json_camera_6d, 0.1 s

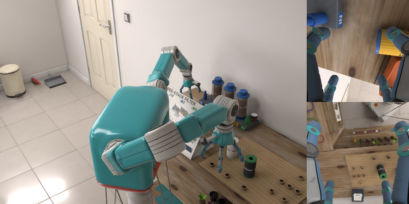R 250 200 1237, 4 85 52, 25 -51 82, 126, tips 0 -73 123, 72 0 123, 0 72 123, -72 0 123. L 253 -66 2295, 22 73 65, 1 67 -75, 105, tips 0 59 123, 59 0 123, 0 -59 123, -59 0 123. Base. Camera 1259, -5 -85 -52
{"right": {"position": [0.250, 0.200, 1.237], "rotation": [-0.967, -0.094, 0.237, 0.251, -0.511, 0.822], "gripper": 0.126, "thumb": [0.000, -0.073, 0.123], "index": [0.072, 0.000, 0.123], "middle": [0.000, 0.072, 0.123], "ring": [-0.072, 0.000, 0.123]}, "left": {"position": [0.253, -0.066, 2.295], "rotation": [0.976, -0.167, -0.137, 0.010, 0.665, -0.747], "gripper": 0.105, "thumb": [0.000, 0.059, 0.123], "index": [0.059, 0.000, 0.123], "middle": [0.000, -0.059, 0.123], "ring": [-0.059, 0.000, 0.123]}, "base": [0.000, 0.000, 0.000]}

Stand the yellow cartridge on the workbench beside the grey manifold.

{"right": {"position": [0.250, 0.200, 1.237], "rotation": [-0.967, -0.093, 0.237, 0.251, -0.511, 0.822], "gripper": 0.126, "thumb": [0.000, -0.073, 0.123], "index": [0.072, 0.000, 0.123], "middle": [0.000, 0.072, 0.123], "ring": [-0.072, 0.000, 0.123]}, "left": {"position": [0.255, -0.051, 2.304], "rotation": [0.976, -0.167, -0.136, 0.010, 0.665, -0.747], "gripper": 0.105, "thumb": [0.000, 0.059, 0.123], "index": [0.060, 0.000, 0.123], "middle": [0.000, -0.060, 0.123], "ring": [-0.060, 0.000, 0.123]}, "base": [0.000, 0.000, 0.000]}
